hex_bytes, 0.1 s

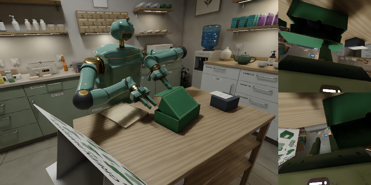R 50 330 613, 62 38 -69, 74 0 67, 29. L 165 276 737, 50 66 -56, 74 1 67, 0. Camera 444, -2 38 92, 100 5 0

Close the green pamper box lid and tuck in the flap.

70878C8187E49977B0AA48007FE800801800801FFF
